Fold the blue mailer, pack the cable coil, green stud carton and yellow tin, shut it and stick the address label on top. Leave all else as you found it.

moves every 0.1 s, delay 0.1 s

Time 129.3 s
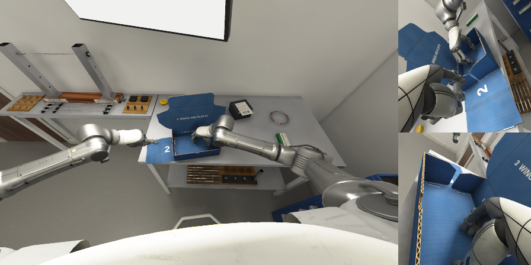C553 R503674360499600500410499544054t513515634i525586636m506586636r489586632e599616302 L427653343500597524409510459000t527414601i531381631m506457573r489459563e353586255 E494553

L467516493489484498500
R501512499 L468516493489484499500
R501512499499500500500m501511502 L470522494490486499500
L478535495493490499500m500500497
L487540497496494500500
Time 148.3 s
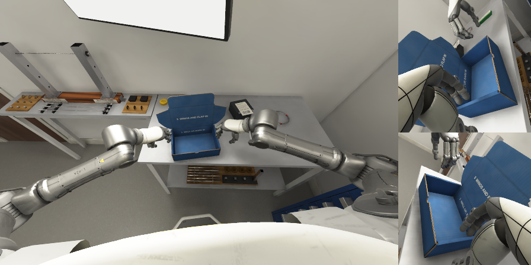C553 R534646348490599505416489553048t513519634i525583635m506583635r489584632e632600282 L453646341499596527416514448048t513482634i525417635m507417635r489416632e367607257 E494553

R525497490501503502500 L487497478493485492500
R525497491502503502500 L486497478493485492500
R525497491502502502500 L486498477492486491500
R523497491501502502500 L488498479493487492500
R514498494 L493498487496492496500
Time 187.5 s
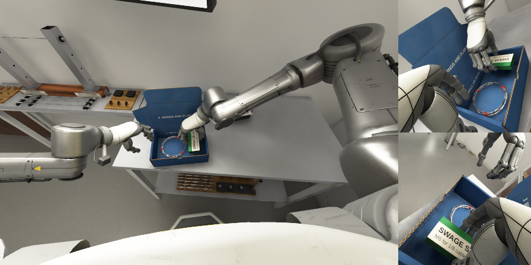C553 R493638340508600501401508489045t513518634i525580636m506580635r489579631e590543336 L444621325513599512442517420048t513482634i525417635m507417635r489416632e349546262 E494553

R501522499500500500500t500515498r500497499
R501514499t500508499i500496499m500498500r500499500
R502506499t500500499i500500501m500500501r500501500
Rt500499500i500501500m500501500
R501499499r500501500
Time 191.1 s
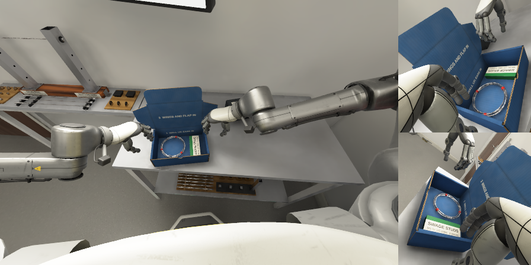C553 R519623341495600505406493533048t513519634i525583635m506583636r489583631e627547312 L444621325513598512442517421048t513482634i525417635m507417635r489416632e349546262 E494553

R534496499502517506500
R534496499502516505500
R531496499502515505500
R519498499501509503500
hold
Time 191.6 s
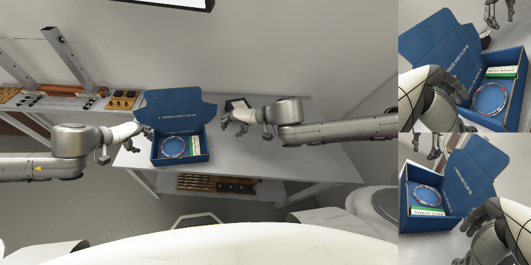C553 R536620341487599511421483559048t513519634i525583635m506583636r489583631e642550291 L444621325513599512442517421048t513482634i525417635m507417635r489416632e348546262 E494553

R500500499
hold
R500499499
hold
L489499501500498500500t500503500i500496500m500497500r500497500
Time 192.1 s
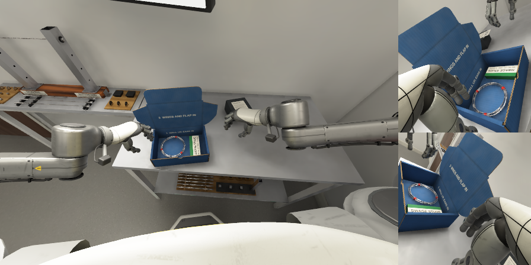C553 R538620341486598511423482561048t513519634i525583635m506583636r489583631e643550289 L444621325512599512442517421048t513482634i525417635m507417635r489416632e349546262 E494553

L468499504499494500500t499506500i500493500m500493500r500493500
L452499506498492501500t499509500i500490500m500491500r500491500
L447499507498491501500t498510500i500490500m500490500r500490500
L450500511499490501500t499509500i500492500m500491500r500492500
L454501518498489501500
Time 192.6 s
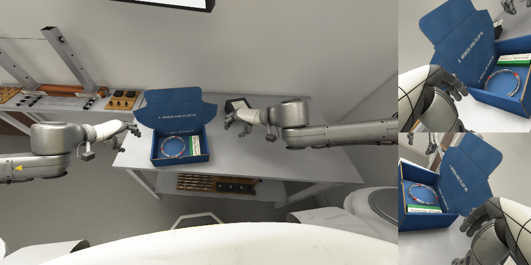C553 R538620341486598511423482561048t513519634i525583635m506583636r489583631e643550289 L426621328511599511450515414068t512491634i525407635m507407635r489407632e346539250 E494553

L465501529498489501500m500498500e502494507
L481501541498489501500e506500529
L495502549498490502500
L504503552499491502500
L507503552499491502500
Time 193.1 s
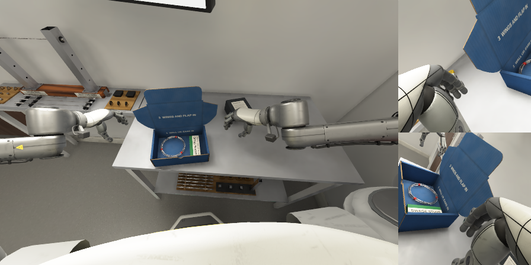C553 R538620341487598511423483561048t513519634i525583635m506583636r489583631e643550289 L411623346508599508468510406078t511496634i525402635m507402635r489402632e348537257 E494553

L508502551499491502500
L509502551499491501500
L509502551499491501500e523509546
L508502552499491502500e527506547
L508502553499490502500e529507545
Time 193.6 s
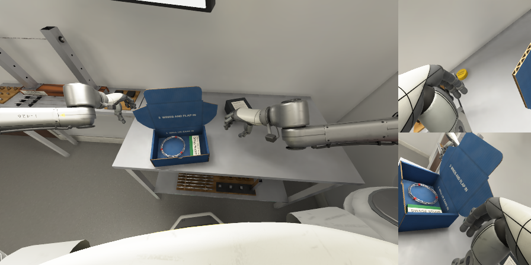C553 R538620341487598511423482561048t513519634i525583635m506583636r489583631e643550289 L414624374505600505484506401078t511496634i525402635m507402635r489402632e357541281 E494553

L509502552500490502500e531508543
L509503551500491502500e535509542
L508502552499491501500e538509541
L508503552499491501500e542511540
L508502552500491502500e547512540
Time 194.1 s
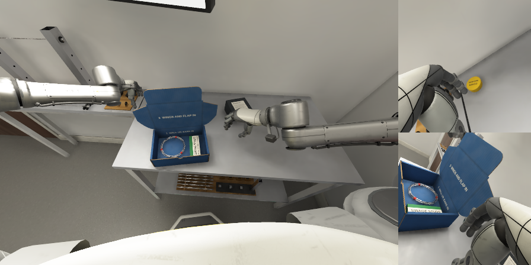C553 R538620341487598511423482561048t513519634i525583635m506583636r489583631e643550289 L417627402503600502501502400078t511496634i525402635m507402635r489402632e374545303 E494553

L508503552500491502500e554514539
L508507549499492502500
L508514543500492502500
L506523529500494502500
L503532513
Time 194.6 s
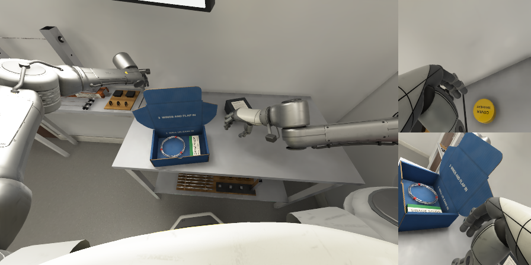C553 R538620340486598511423482561048t513519634i525583635m506583636r489583631e643550288 L420631429501600499517499401078t511496634i525402635m507402635r489402632e402553321 E494553

L501529502
L500515498
hold
hold
hold
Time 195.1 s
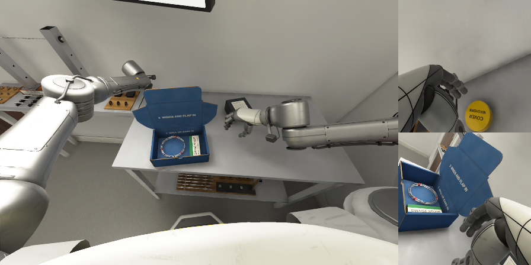C553 R538620340486598511423482561048t513519634i525583635m506583636r489583631e643550288 L421641433500600499519500402078t511496634i525402635m507402635r489402632e412563324 E494553

hold
L501507499501500499500
L502514500
L502516500
L500513499
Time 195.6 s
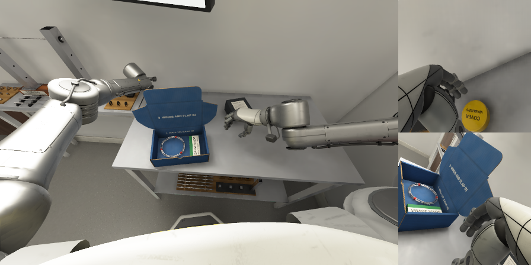C553 R538620340486598511423482561048t513519634i525583635m506583636r489583631e643550289 L421645434501600500519500402078t511496634i525402635m507402635r489402632e415567324 E494553

L500513497
L500512496
L500506497
hold
hold
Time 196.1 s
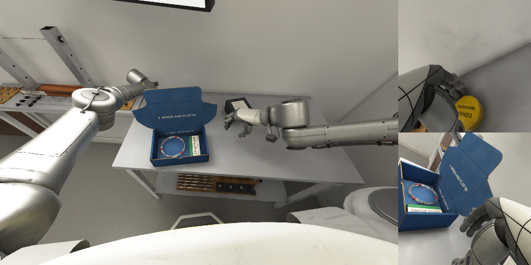C553 R538620340486598511423482561048t513519634i525583635m506583636r489583631e643550288 L422651435501600500519500402078t511496634i525402635m507402635r489402632e424574324 E494553

Li500502500m500502500r500501500
Lt501497500i500505500m500505500r500504500
Li500505500m500505500
Lt501497500i500505500m500505500r500504500
Lt501497500i500505500m500505500r500504500
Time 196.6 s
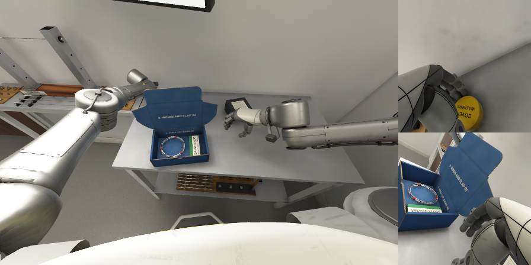C553 R538620340486598511423482561048t513519634i525583635m506583636r489583631e643550288 L422651435500600500519500402071t511494634i525407635m507407635r489406632e424574324 E494553

Lt501497500i500505500m500505500r500505500
Lt501496500i500505500m500505500r500505500
Lt501496500i500505500m500505500r500505500
Lt501496500i500505500m500505500r500505500
Lt501496500i500505500m500505500r500505500
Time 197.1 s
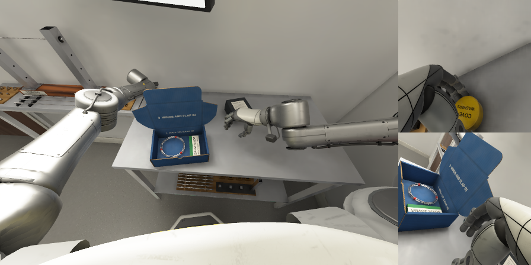C553 R538620340486598511423482561048t513519634i525583635m506583636r489583631e643550288 L422651435500600500519500402058t512489634i525415635m506414635r489413632e424574324 E494553

Lt501495500i500505500m500505500r500505500
Lt500499500i500501500m500501500r500506500
Lt500492499i500503499m500501499r500505500
Lt501484498i499507499m500503499
L500497495t501478497i499511498m500506499
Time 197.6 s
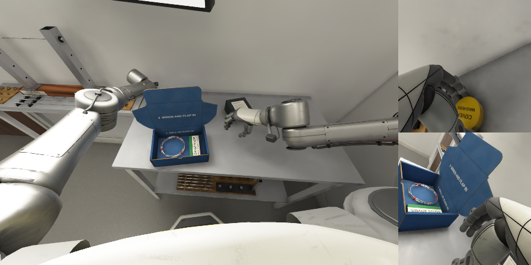C553 R538620340486598511423482561048t513519634i525583635m506583636r489583631e643550288 L421652435500600500519500402053t513486634i525418635m506417635r489421632e424574324 E494553

L500492496t501481497
L499485496t501480497i499514498m500509498r500502500
L500471496t501480497e479475501
L499462496t501480497e477469500
L499472496t501480497e489480501
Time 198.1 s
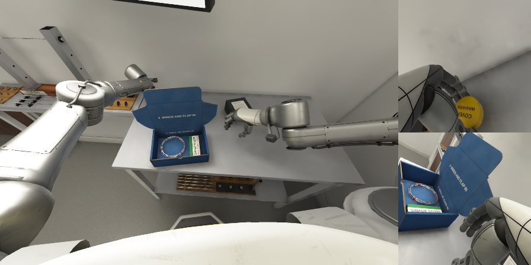C553 R538620340486598511423482561048t513519634i525583635m506583636r489583631e643550288 L422643434500600501519501402051t513485634i525418636m507417635r489424632e417568324 E494553

Lt501480497
Lt501479497
Lt501479497
L500498497t501479497
Lt501479497
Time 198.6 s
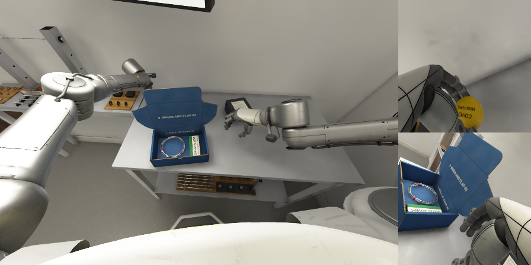C553 R538620340486598511423482561048t513519634i525583635m506583636r489583631e643550288 L422639434500600500519500402051t513485634i525418636m507417635r489424632e413562324 E494553

L499486495t501479497
L499467493t501479497
L496461482500503500500t501479497
L493474464500507500500t501479497
L490489451500509500500t501479497e446476473
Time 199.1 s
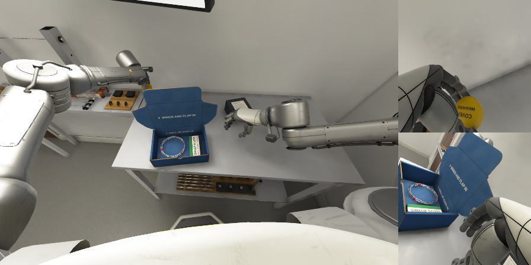C553 R537620340486598511423482561048t513519634i525583635m506583636r489583631e643550288 L421627429500600501517501401051t513485634i525418636m507417635r489424632e403553322 E494553

L490497446499510499500t501479497e449482469
L491499445499511499500t501479497e455488468
L491500445499511499500t501479497e459490466
L491500446499511499500t501479497e464492467
L491500446499511499500t501479497e468492467
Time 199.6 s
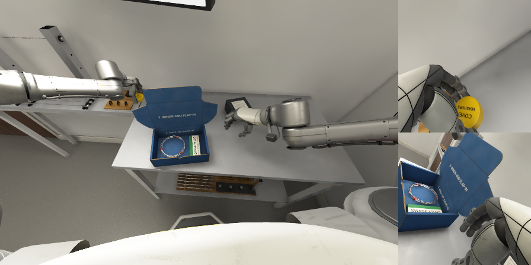C553 R538619340486598511423482561048t513519634i525583635m506583636r489583631e643549288 L416625401500600502498502400051t513485634i525418636m507417635r489424632e376542304 E494553

L491500446499511499500t501479497
L490502445498511499500t501479497
L491500446498511500500t501479497
L491501445499511500500t501479497
L491500446499510499500t501479497
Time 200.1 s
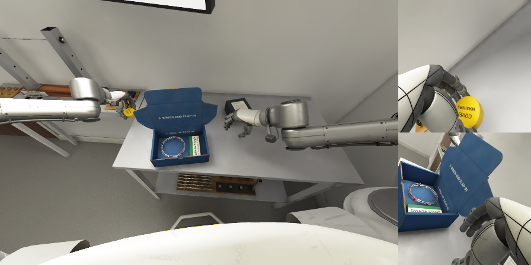C553 R538621341486598511423482561048t513519634i525583635m506583636r489583631e643550289 L412627373500600501478501402051t513485634i525418636m507417635r489424632e359540284 E494553

L491500446499510499500t501479497e483488461
L492500446499511500500t501479497
L493500446499511500500t501479497
L501500449499512500500t501479497
L516501453499513499500t501479497
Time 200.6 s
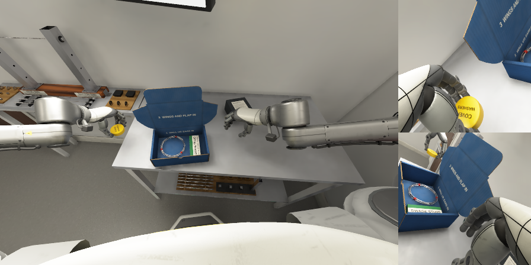C553 R538619341486598511423482561048t513519634i525583635m506583636r489583631e643550289 L407625345500600501460501408051t513485634i525418636m507417635r489424632e350534262 E494553

L531501463499513499500t501479497
L544501475499512500500t501479497
L551500486499512500500t501479497e506506528
L553500492499511500500t500479497
L553499498499511500500t500479497
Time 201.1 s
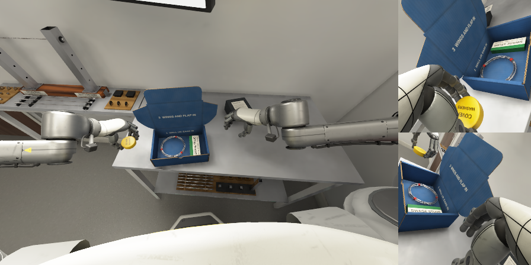C553 R538620341486598511423482561048t513519634i525583635m506583636r489583631e643550289 L428626331500600501440501420051t513485634i525418636m507417635r489424632e349536261 E494553

L552499503499511500500t500479497
L551498509500511499500t500479497
L551499513501510499500t500479497
L550501515501510500500t500479497e531506549
L548506515500510500500t500479497
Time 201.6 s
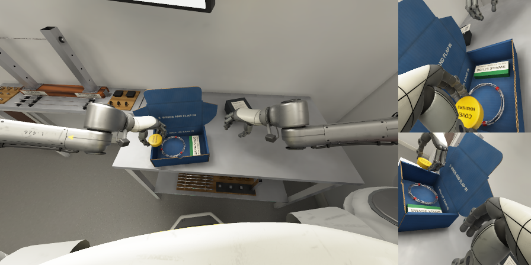C553 R538620341487598511423482561048t513519634i525583635m506583636r489583631e643550289 L456626335500600500425500433051t513485634i525419636m507418635r489424632e359542284 E494553

L536518511500508499500t500479497
L518535505t500479497
L504543500t500479497
L498539499t500479497
L497530499501500500500t500479497
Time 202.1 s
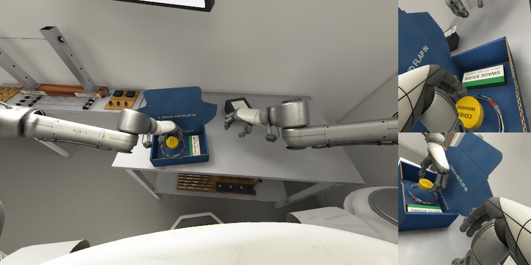C553 R538620341486598511423482561048t513519634i525583635m506583636r489583631e643550289 L469641339501600499420500441051t513485634i525419636m507418635r489424632e371554299 E494553

L498522499t500479497
L499514499t500489499i499507499m500504499e502510500
Lt500499500i500501500m500501500
Lt500501500i500499500m500499500r500499500
hold
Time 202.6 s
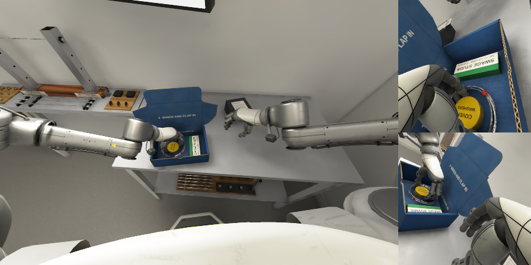C553 R538620341486598511423482561048t513519634i525583635m506583636r489583631e643550289 L468650339500600500419500441053t512487634i525418636m507417635r489424632e371563299 E494553

Li500499500m500499500r500498500
Lt500501500i500499500m500499500r500498500
L500500499t499504500i500495500m500494500r500495500
Lt499505500i500492500m500494500r500491500
Lt500502500i500494500r500489500
Lt500499500r500491500
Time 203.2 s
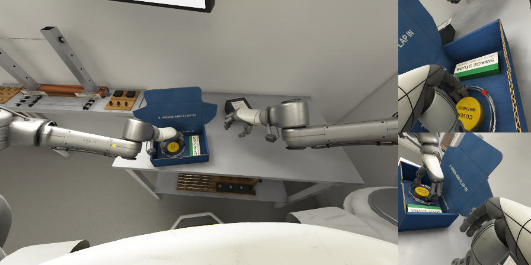C553 R538620341486598511423482561048t513519634i525583635m506583636r489583631e643550289 L468651339500600500420500441063t512490634i525412636m507411635r489417632e371563299 E494553

hold
hold
L500479499
L499458499
L498450498
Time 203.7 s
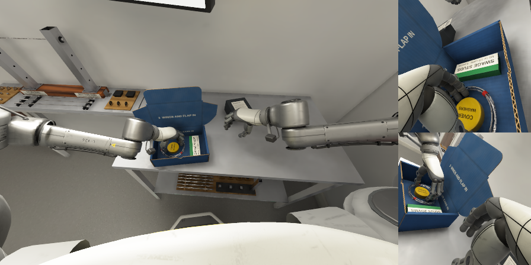C553 R538620341486598511423482561048t513519634i525583635m506583636r489583631e643550289 L468647339501600500420501441064t512489634i525409636m507410635r489409632e371560299 E494553

L495454497500499500500t500498500i499501500m500502500r500501500
L480464494501497499500t501494500i499504500m500505500r500505500
L465476491502495497500m500505500e472479465
L456486489503494497500t501496500i500505500m500505500r500505500e470487457
L452492488503493497500t500501500i500501500m500501500r500504500e471492452
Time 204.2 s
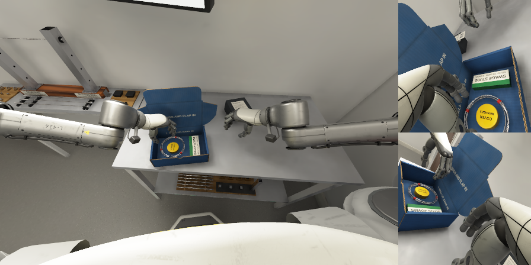C553 R537620341486598511423482561048t513519634i525583635m506583636r489583631e643550289 L460626337503600502422503437055t513485634i524412636m507414635r489413632e362543290 E494553

L452494488503493497500t500491499i500505499m500503499
L453494488503493497500t500499500i500502500m500501500
L453494488503493497500t500498500i500502500m500501500
L454494488503493497500t500502500
L454493488503493497500
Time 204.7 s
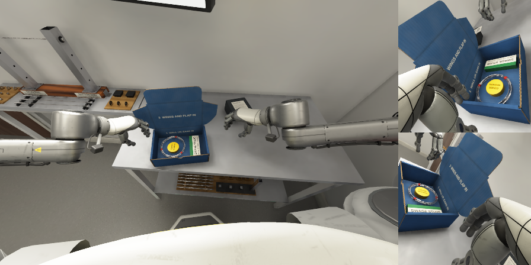C553 R538620341486598511423482561048t513519634i525583635m506583636r489583631e643550289 L435622332508599509431512428048t513481634i524417635m507417635r489416632e349539262 E494553

L456494489502494497500
L473496493501496498500
L492499497
hold
hold
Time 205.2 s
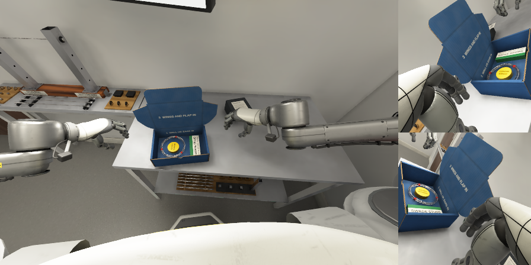C553 R538620341486598511423482561048t513519634i525583635m506583636r489583631e643550290 L418620328511598513439518423048t513481634i524417635m507417635r489416632e346534244 E494553

hold
L500499498
L500500499
R500500499
Re499498502 Le500499504
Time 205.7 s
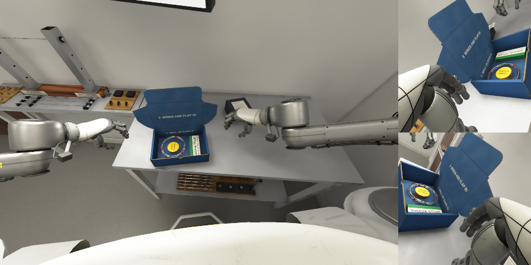C553 R538620341486598511423482561048t513519634i525583635m506583636r489583631e643550289 L418620328511599513439517423048t513481634i524417635m507417635r489416632e346534244 E494553

Re498497503 Le499498504
Re499498502 Le498498504
R501501499e499499502 Le498500504
Re498498502 Le499500505
R500500499e498497502 Le499499505
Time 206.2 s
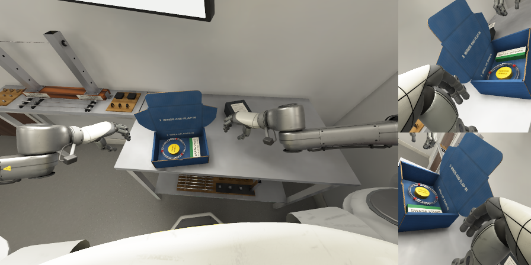C553 R538625341487598511423483561048t513519634i525583635m506583636r489583631e643554290 L418625328511599513439517423048t513481634i524417635m507417635r489416632e345538245 E494553

Re498497501 Le499499505
Re498497501 L500500499e499499504
Re498498501 Le499500504
R501500499500501500500e498498500 Le500500503
Re497497500 Le500499503
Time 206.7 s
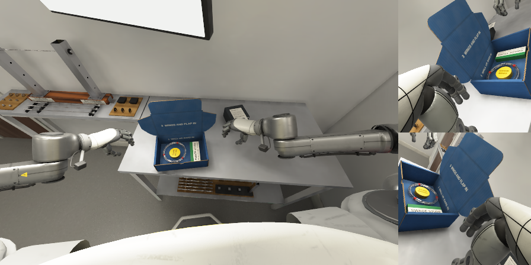C553 R538635341486598511423482561048t513519634i525583635m506583636r489583631e642562290 L418635328511599513439517423048t513481634i524417635m507417635r489416632e345547247 E494553

R500499499e497496500 Le501499503
Re497496499 Le501499502
Re497496499 Le501499502
Re497496499 Le502499501
Re497496498 Le502499501
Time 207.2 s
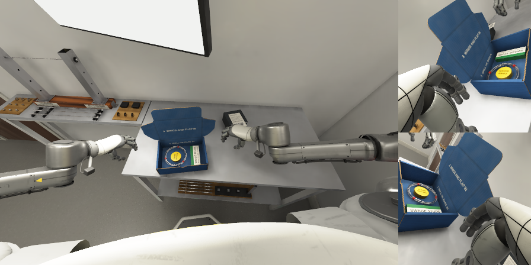C553 R538646341487598511423483562048t513519634i525583635m506583636r489583631e641571289 L418646328511599513439517423048t513481634i524417635m507417635r489416632e345557247 E494553

Re497497498 Le502499501
R500499499
Re499498500 L501498499e501500501
R501498499 Le501499502
hold
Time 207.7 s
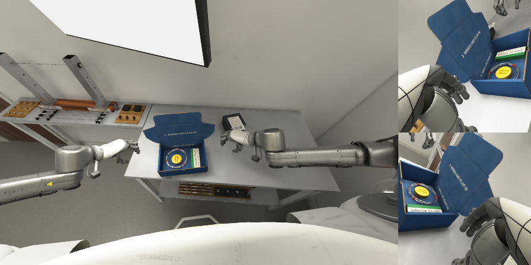C553 R538654341487598511423483562048t513519634i525583635m506583636r489583631e639577288 L418654328511599513439517423048t513481634i524417635m507417635r489416632e346564247 E494553

hold
hold
hold
R500499499
Re500507496
Re500517488
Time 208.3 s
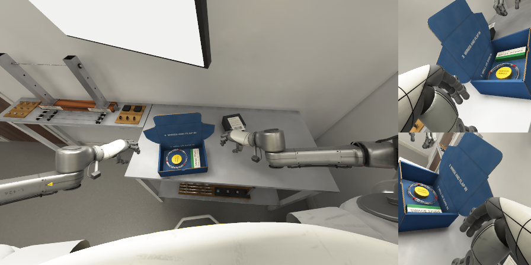C553 R538654341487598511423482562048t513519634i525583635m506583636r489583631e639577288 L418654328511599513439517423048t513481634i524417635m507417635r489416632e346564247 E494553

Re500523483
Re499526481
Re497529480
Re495530479
Re492532478
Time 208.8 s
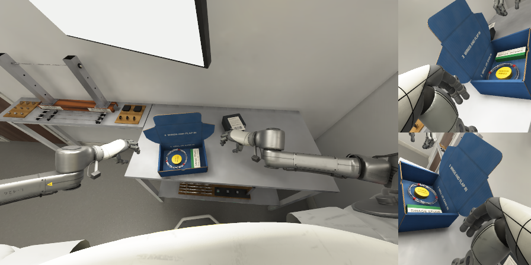C553 R538654341486598511423482562048t513519634i525583635m506583636r489583631e639589279 L418654328511599513439517423048t513481634i524417635m507417635r489416632e346564247 E494553

Re492525483
hold
hold
hold
hold
Le500508494
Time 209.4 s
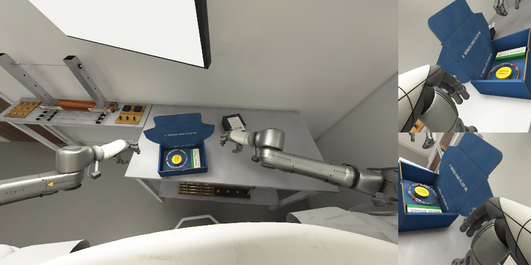C553 R538654341487598511423483562048t513519634i525583635m506583636r489583631e637598272 L418654328511599513439517423048t513481634i524417635m507417635r489416632e346565247 E494553

Le500514488
Le501517486
Le502518487
Le503521486
Le504524483
